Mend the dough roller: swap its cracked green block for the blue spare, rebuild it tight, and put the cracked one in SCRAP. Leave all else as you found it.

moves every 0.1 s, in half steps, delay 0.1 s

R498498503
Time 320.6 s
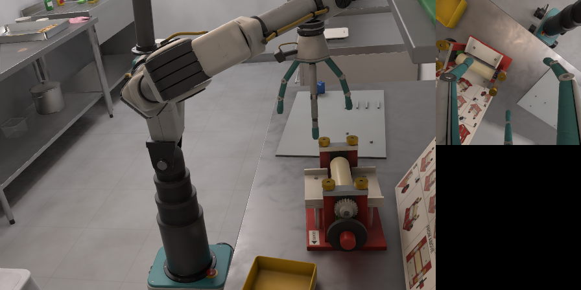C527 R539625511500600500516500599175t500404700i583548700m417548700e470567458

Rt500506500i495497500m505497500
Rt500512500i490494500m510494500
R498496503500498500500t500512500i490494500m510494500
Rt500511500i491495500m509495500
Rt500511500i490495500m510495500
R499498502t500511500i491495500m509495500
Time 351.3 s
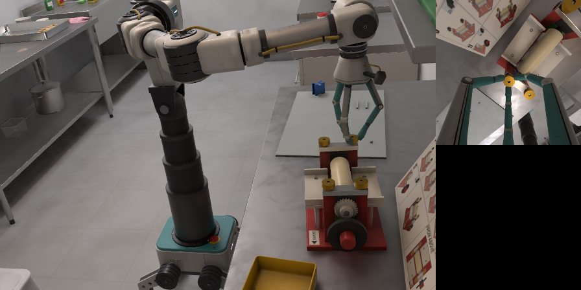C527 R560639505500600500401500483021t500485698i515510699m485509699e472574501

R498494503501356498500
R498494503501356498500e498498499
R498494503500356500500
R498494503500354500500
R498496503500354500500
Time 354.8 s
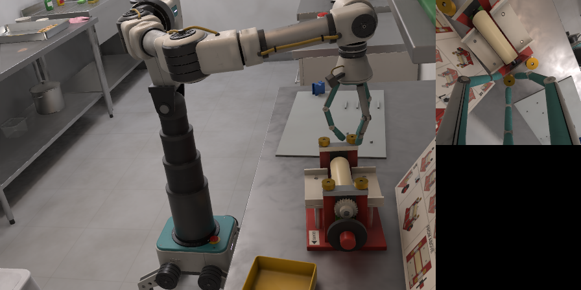C527 R560638504500600500487500599035t500476700i520512699m480512700e471574501

R498496503500556500500t500506500i496498500m504497500
Rt500506500i496498500m505498500
Rt500506500i500501500m505498500
Rt500502499i498499499m502499499
Rt500507497i489494496m509494496
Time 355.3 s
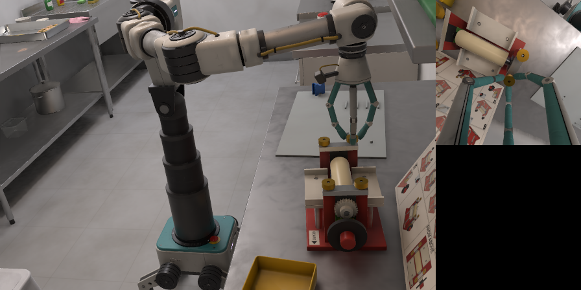C527 R560638504500600500522500598024t500483700i518510700m485509700e471574500

Rt500512495i483490494m515490494
Ri484492495
R498496503500476500500
R501496503500432500500
R501496503500392500500e502494501
R501496503500368500500
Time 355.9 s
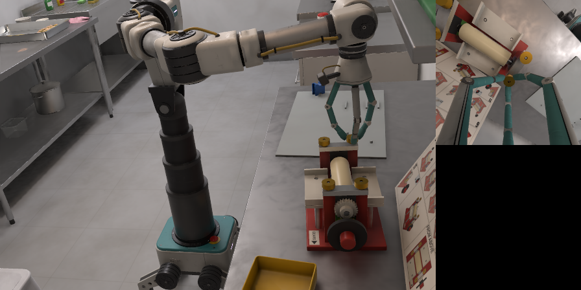C527 R560639504500600500500500600022t500484699i516510699m485508699e471575500

R501496506498362499500
R501496506500358500500i486491495m516492494
R499496504500358500500
R499496504500358500500
R499496504501358498500
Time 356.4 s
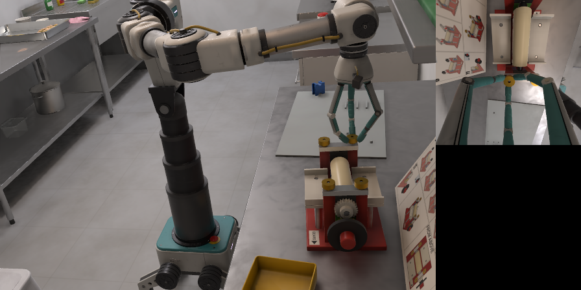C527 R561638504500600500416500554022t500485699i516510699m485509699e472574501

R498496506501358498500
R497496505500358500500
R497496505500358500500
R498494503500358500500e502498501
R498494503500358500500
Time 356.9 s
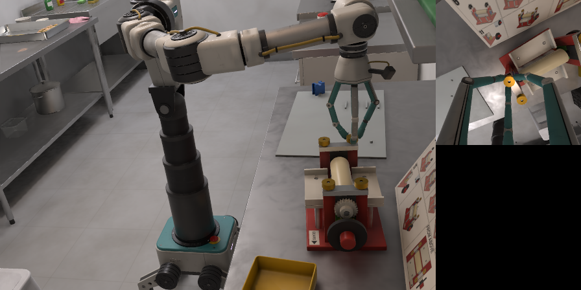C527 R561638505500600500410500456022t500485699i516510699m485508699e472574501

R498496503501358498500
R498496503501358498500i487490495m519492493
R496496502501358498500t500510497i488490495m518493493
R496494502500358500500t500512496i486489494m520492492
R497494501500358500500t500514495i483488493m522490491
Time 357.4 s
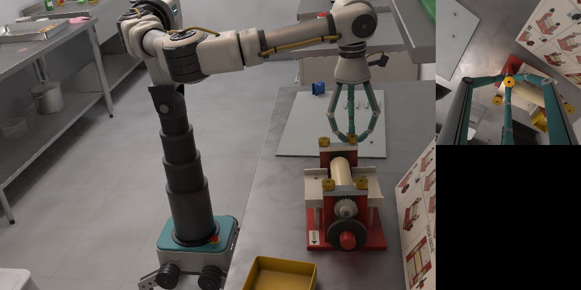C527 R560638505500600500501500400021t500484699i516509699m485508699e471574500

R499494502500358500500t500516495i481488492m524489491e500494500
R499494502500358500500
R497494501500358500500
R499494502500382500500m523489491
R499492502501426498500
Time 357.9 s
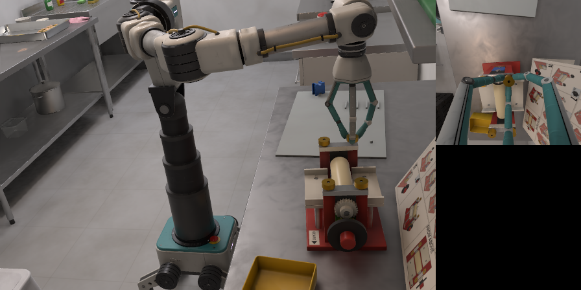C527 R560638505500600500580500440021t500484699i516508699m485509699e471574500

R499490502
Ri480491493
Rt500514495i481492493m520489492
Rt500515495i479491492m522488491
hold
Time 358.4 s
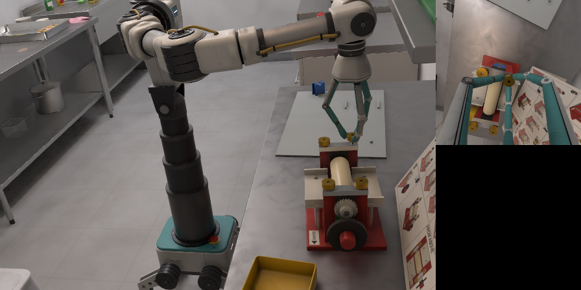C527 R560637505500600500592500460021t500484699i516508699m485509699e471574500

hold
R499480504500504500500
R496464509500510500500
R488456528500528500500
R477464549499546502500t500512496i483492494m519490493
R464486579497564501500t500510497i486494495m515492494
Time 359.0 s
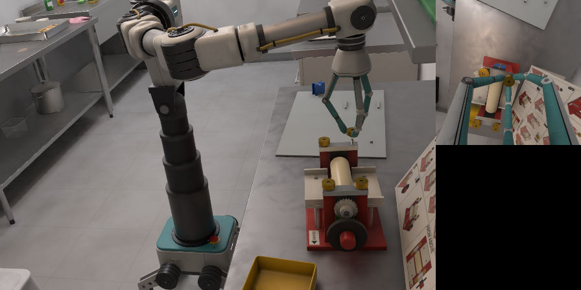C527 R559633507500600501588500452021t500485699i516509699m485509699e470572500

R457508601499574502500t500512496i483492494m518490493
R450528615500576500500t500510497i485493495m516491494
R449540620500574500500t500511497i484493495m517490493
R447550619500572500500t500512496i482491493m520489492
R448554617500570500500t500511497i484492494m518491493e495518497
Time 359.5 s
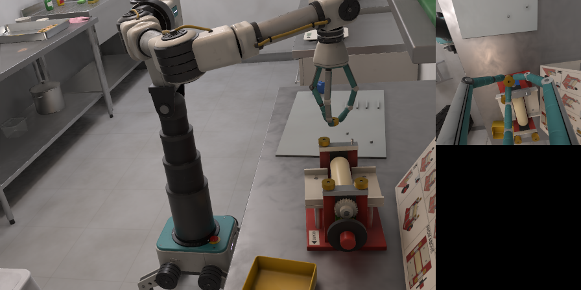C527 R550636528500600499552499415021t500485699i516509699m485508699e467574499

R450560615502568501500t500510497i486493495m517492494e497516498
R451562614503568499500
R452566612503566499500i485493495m516491494
R453572610500566500500
R455574607500566500500
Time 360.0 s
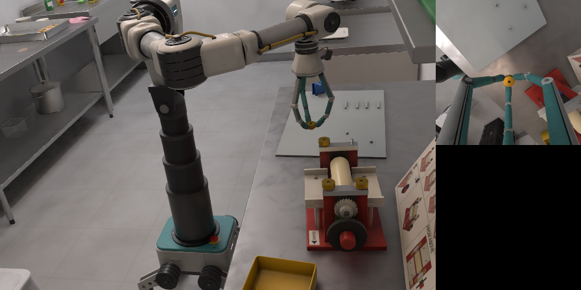C527 R541648549500600499511499401022t500485699i516509699m485509699e468577499

R455578604500568500500
R457582597503568499500
R462584585501566498500
R473576562501554498500
R482564538500540500500e513526509
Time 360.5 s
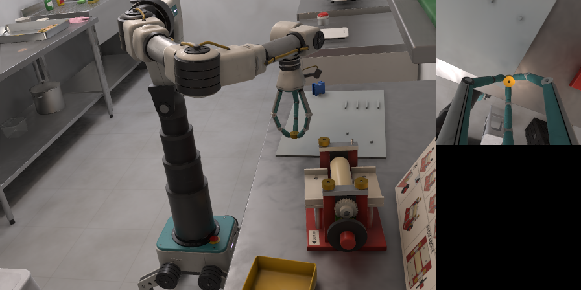C527 R532666570500600500463500407022t500484699i516509699m485509699e476585503

R491546518502524501500
R496530507
R498514503
R498506503t500507498i489495496m513493495
Rt500502500i496498499m504498499
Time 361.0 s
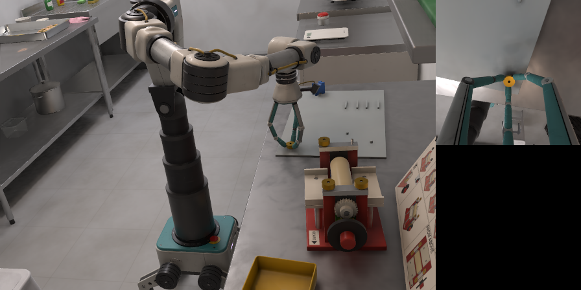C527 R530676574500600500447500415022t500484699i516509699m485509699e478589505

R499498502498498499500t500499500i501500500m499500500
Rt500499500i501501500m499501500
Rt500498500i501501500m499501500
Rt500498500i502501500m498501500
Rt500495500i503502500m497502500
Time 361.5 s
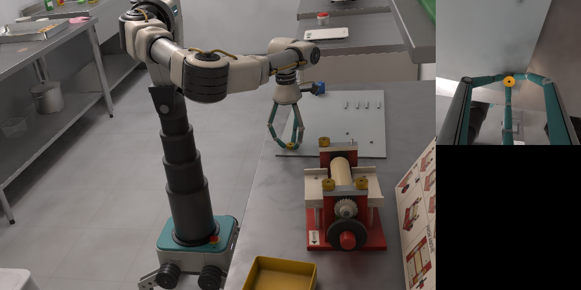C527 R530676574500600500447500415026t500482699i518510699m483510700e478589505

hold
Rt500497500
R499488502500502500500t500498500
R499472502500506500500t500499500
R499452494500528500500
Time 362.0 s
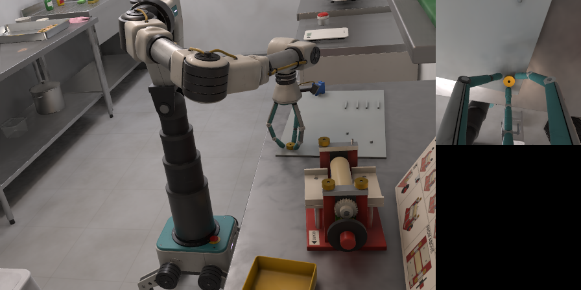C527 R530676574500600500447500415034t500477699i521512699m480512700e478589505

R503436481500562500500
R507428464500592500500
R509426446500610500500
R510428435500616500500e455472477
R513430427500616500500e452468475
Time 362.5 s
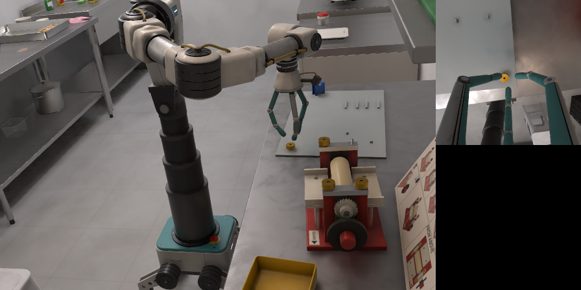C527 R531664569500600500416500446035t500476699i521512699m480512700e474585502

R515432423498616499500
R516436419498616499500
R516436419500616500500
R515440416500618500500
R516442415500618500500
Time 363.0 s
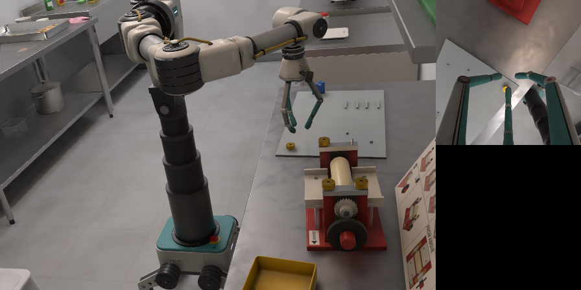C527 R535649550500600500407500536035t500476699i521512699m480512700e463579497

R516444415497618501500
R516448415499616502500e472480491
R516450415500616500500
R516454415498616499500
R515458416498616499500
